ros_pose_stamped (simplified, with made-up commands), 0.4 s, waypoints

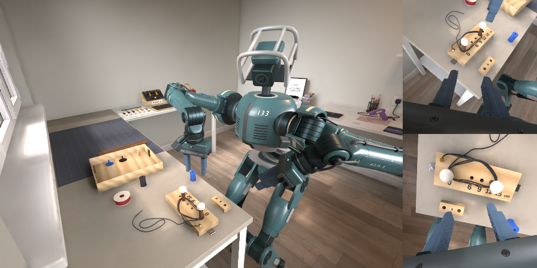R 435 18 190, 0 0 -100, 45 -89 0, 52. L 351 241 228, 35 -66 -66, -88 -48 1, 38. Base. Camera 789 539 604, -55 -74 -39, -80 60 -3
right_pose: {position: {x: 0.4350, y: 0.0178, z: 0.1902}, orientation: {x: -0.973, y: -0.230, z: 0.001, w: 0.000}}
right_gripper: {position: 0.0524}
left_pose: {position: {x: 0.3507, y: 0.2413, z: 0.2276}, orientation: {x: 0.787, y: -0.462, z: 0.350, w: 0.214}}
left_gripper: {position: 0.0379}
base: {forward: 0.0000, left: 0.0000, turn_left: 0.000}

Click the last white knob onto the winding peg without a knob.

right_pose: {position: {x: 0.4311, y: 0.0094, z: 0.1949}, orientation: {x: -0.973, y: -0.230, z: 0.004, w: -0.001}}
left_pose: {position: {x: 0.3508, y: 0.2416, z: 0.2273}, orientation: {x: 0.787, y: -0.462, z: 0.350, w: 0.214}}
base: {forward: 0.0002, left: 0.0000, turn_left: 0.000}
